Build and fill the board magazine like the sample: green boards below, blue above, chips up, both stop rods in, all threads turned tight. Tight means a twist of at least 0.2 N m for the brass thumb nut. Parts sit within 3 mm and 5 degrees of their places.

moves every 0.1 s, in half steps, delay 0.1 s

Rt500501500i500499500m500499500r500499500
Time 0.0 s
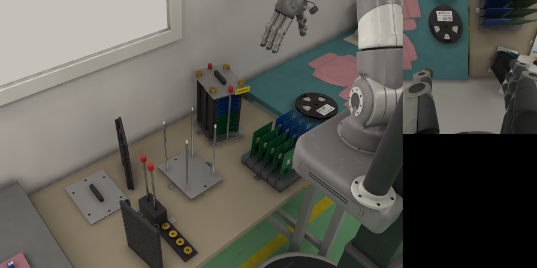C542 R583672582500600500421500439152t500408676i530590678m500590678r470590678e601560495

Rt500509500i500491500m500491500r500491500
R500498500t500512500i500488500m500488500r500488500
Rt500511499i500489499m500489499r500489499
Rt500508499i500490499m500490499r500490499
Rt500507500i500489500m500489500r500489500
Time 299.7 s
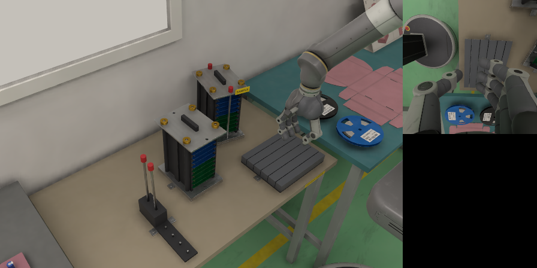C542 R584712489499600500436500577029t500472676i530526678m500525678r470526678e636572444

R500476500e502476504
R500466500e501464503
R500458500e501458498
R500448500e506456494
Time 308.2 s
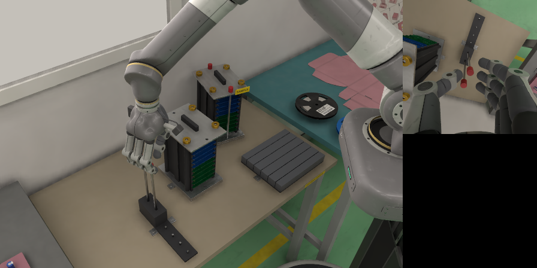C542 R469696444498600496446496416029t500472676i530526678m500525678r470526678e542560444

R498528499
R500518500
R500508500
hold
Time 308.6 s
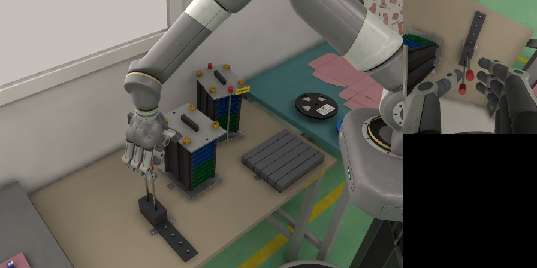C542 R468702444498600496446496416029t500472676i530526678m500525678r470526678e540564445

hold
Rt500509500i500491500m500492500r500492500
Rt500502500i500498500m500499500r500499500
Rt500507498i500496499m500497499r500496499
Rt500505500i500494500m500495500r500495500
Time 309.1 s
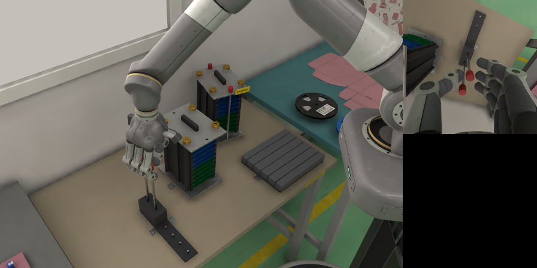C542 R468702444498600496446496416021t500477676i530521679m500522678r470522678e540564445

Ri500495500m500496500r500495500
Rt500503501i500495500m500496501
Rt500501500i500499500m500499500r500499500
Rt500506497i500497498m500496498r500498499
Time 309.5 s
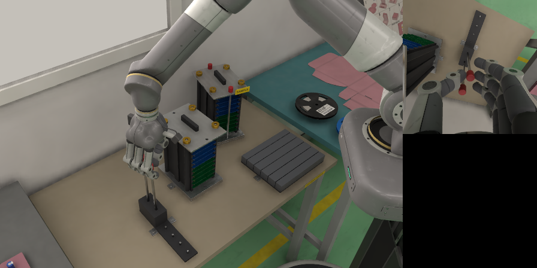C542 R468702444498600496446496416015t500480676i530516678m500519679r470518678e540564445

Rt500512495i500494498m500493497r500495498
Rt500514494i500493498m500492497r500493498
R503500499t500512495i500495498m500491497r500495498
R508498498t500512496i500496499m500489497r500496499
R508498498m500487496
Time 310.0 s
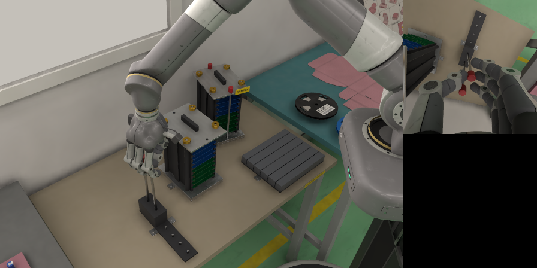C542 R468702444498600496446496416012t500484675i530510676m500520678r470512676e540564445

hold
Rt500510496m500486496r500499500
Rt500508497m500488497
Rt500506498i500501501m500489498r500501501
R500496500t500504498i500502501m500490497r500502501
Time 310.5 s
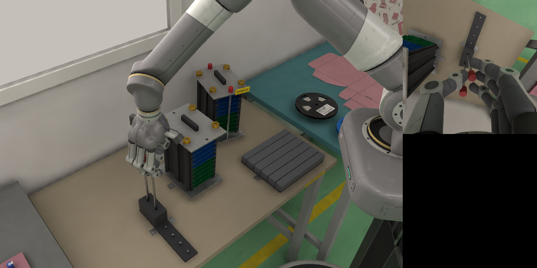C542 R469702444498600496446496416012t500485675i530508675m500521679r470509675e540563445

R500492500t500504498i500503501m500491497r500502501
R500482500t500503499m500492497r500503501
R502470501t500502499i500502501
R502458501
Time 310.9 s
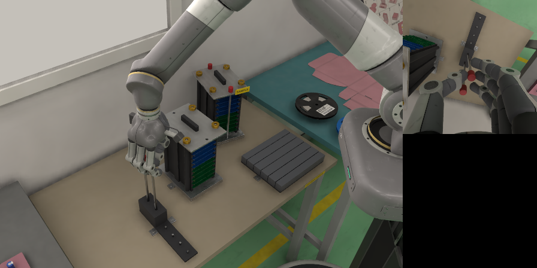C542 R469700444498600496446496416013t500484675i530510676m500520679r470512676e541562445

R500448500t500503499m500491498
R500448500t500505498m500491497
R500456500
R499466502
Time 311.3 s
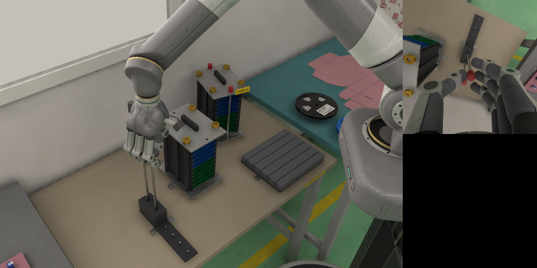C542 R469690444498600496446496416013t500483676i530511677m500519679r470513677e545556443

R499478502500500500500
R500488500
hold
hold
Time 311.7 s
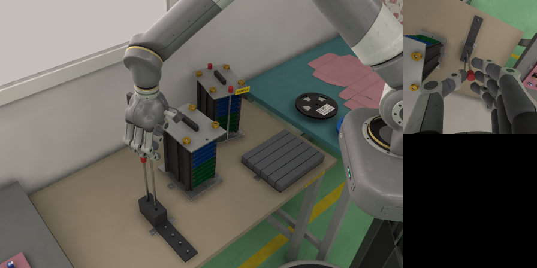C542 R469685444498600496446496416013t500483676i530511677m500519679r470513677e548553443

hold
R500498500
R500494500
R500488500
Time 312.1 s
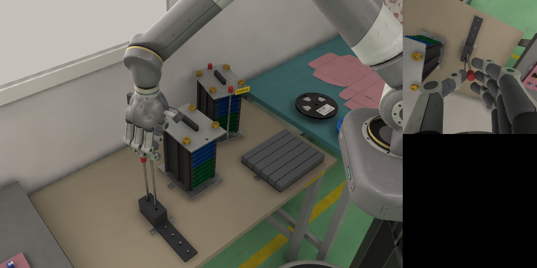C542 R469685444498600496446496416013t500483676i530511677m500519679r470513677e548553443

R502482501
R508470502500502500500
R514456504500506500500
R524440507500508500500
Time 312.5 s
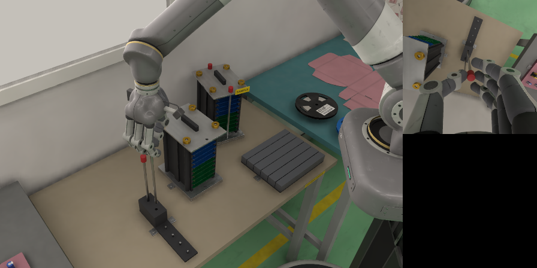C542 R470680444498600496446496416013t500483676i530511677m500519679r470513677e550551442

R535426511500508500500
R548418517500510500500
R560414524500512500500
R571416532501514498500
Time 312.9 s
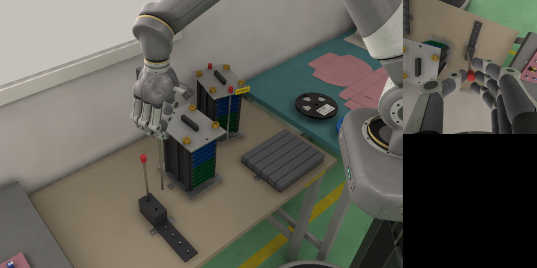C542 R477665446497600497440495420013t500483676i530511677m500519679r470513677e561541439

R578422541499514497500
R582434550499514497500
R582446557499514497500
R576462561498514499500
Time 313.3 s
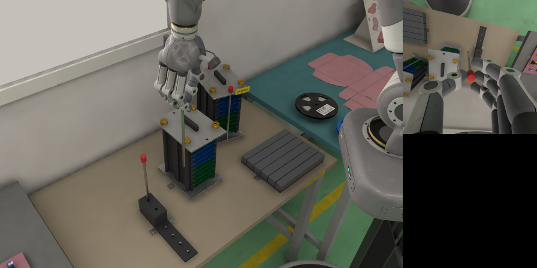C542 R494648455496600497432496427013t500483676i530511677m500519679r470513677e579530434

R567474560500512500500
R552486554501510498500
R540492547499508497500
R526498534499506497500
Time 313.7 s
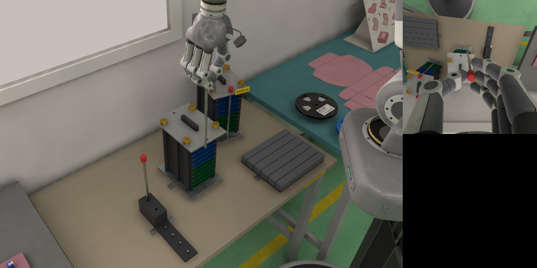C542 R509642468496600498426495433013t500483676i530511677m500519679r470513677e590526431

R516500523
R509500512
R503500506
hold
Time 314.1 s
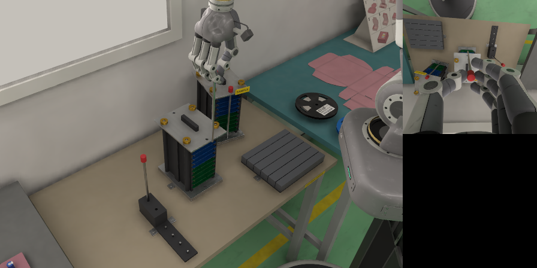C542 R513641473496600497424495435013t500483676i530511677m500519679r470513677e591526432

hold
hold
hold
hold
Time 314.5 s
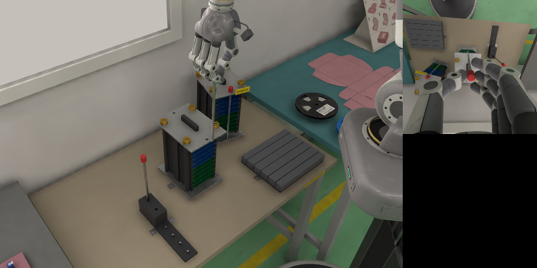C542 R513642474497600497424496435013t500483676i530511677m500519679r470513677e591526432

R499500502
R497500505
R496500507
R495500509502502501500
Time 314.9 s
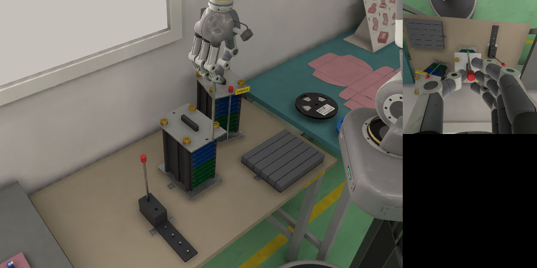C542 R513642474497600497424496435013t500483676i530511677m500519679r470513677e591526433

R491500511
R491500511499500502500
R491500511
R493500512
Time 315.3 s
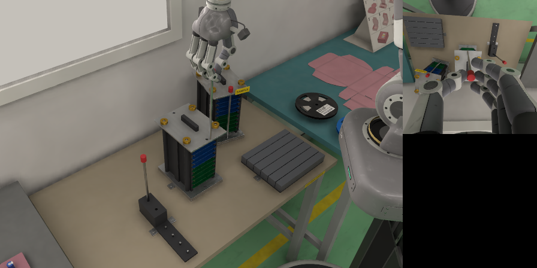C542 R511642476496600498424495436013t500483676i530511677m500519679r470513677e589527434

R495500509502500501500
hold
R499498502
hold
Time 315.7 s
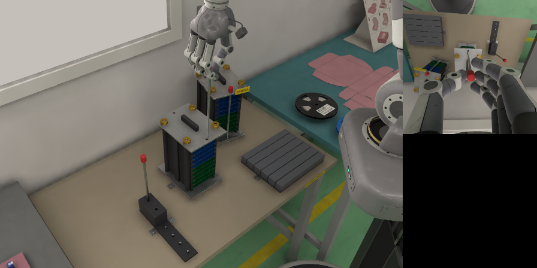C542 R510642478495600498424495436013t500483676i530511677m500519679r470513677e588527435

hold
hold
hold
hold
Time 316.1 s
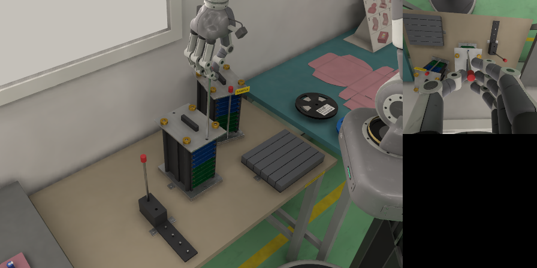C542 R510642478495600498424495436013t500483676i530511677m500519679r470513677e588527435

R498502499
R498502499497500501500
R500502500
hold
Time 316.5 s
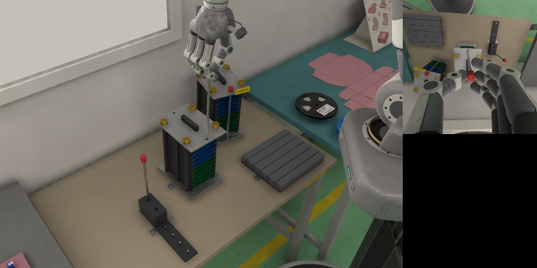C542 R509642478495600497424495436013t500483676i530511677m500519679r470513677e588528436

R501502498
R499502497
R498504499
R500504500
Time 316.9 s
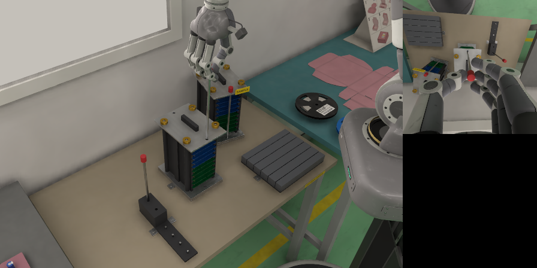C542 R509643478495600497424494436013t500483676i530511677m500519679r470513677e588528436

R500506500
R500506500
R500508500
hold
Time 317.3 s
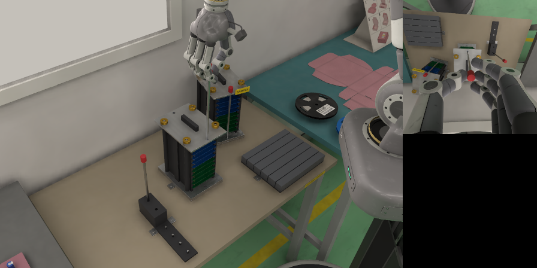C542 R509644478495600497424494436013t500483676i530511677m500519679r470513677e588528436

hold
hold
R500506500
R500516500
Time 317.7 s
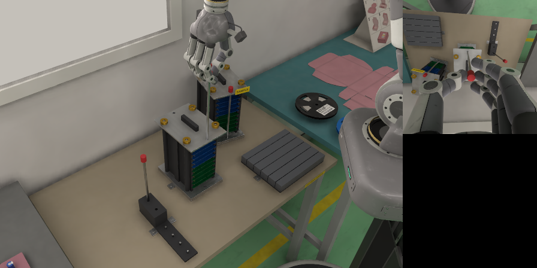C542 R509645478495600497424494436013t500483676i530511677m500519679r470513677e587528436

R500532500
R500546500
R500562500
R502576501
